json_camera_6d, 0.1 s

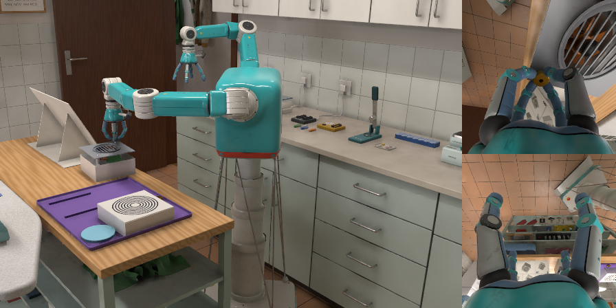R -205 -369 2403, -1 95 32, -9 32 -94, 126, tips 0 -73 123, 72 0 123, 0 72 123, -72 0 123. L -478 -68 2030, -2 95 31, 16 31 -94, 20, tips 0 19 123, 15 0 122, 0 -14 122, -18 0 123. Base. Camera 710, 1 -95 -32
{"right": {"position": [-0.205, -0.369, 2.403], "rotation": [0.996, 0.040, -0.081, -0.089, 0.316, -0.945], "gripper": 0.126, "thumb": [0.000, -0.073, 0.123], "index": [0.072, 0.000, 0.123], "middle": [0.000, 0.072, 0.123], "ring": [-0.072, 0.000, 0.123]}, "left": {"position": [-0.478, -0.068, 2.030], "rotation": [0.987, -0.033, 0.155, 0.158, 0.313, -0.936], "gripper": 0.020, "thumb": [0.000, 0.019, 0.123], "index": [0.015, 0.000, 0.122], "middle": [0.000, -0.014, 0.122], "ring": [-0.018, 0.000, 0.123]}, "base": [0.000, 0.000, 0.000]}

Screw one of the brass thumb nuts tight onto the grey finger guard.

{"right": {"position": [-0.205, -0.369, 2.403], "rotation": [0.996, 0.040, -0.081, -0.089, 0.316, -0.945], "gripper": 0.126, "thumb": [0.000, -0.073, 0.123], "index": [0.072, 0.000, 0.123], "middle": [0.000, 0.072, 0.123], "ring": [-0.072, 0.000, 0.123]}, "left": {"position": [-0.478, -0.065, 2.031], "rotation": [0.998, -0.003, 0.065, 0.062, 0.315, -0.947], "gripper": 0.005, "thumb": [0.000, 0.006, 0.117], "index": [0.003, 0.003, 0.115], "middle": [-0.001, -0.001, 0.115], "ring": [0.003, 0.003, 0.111]}, "base": [0.000, 0.000, 0.001]}
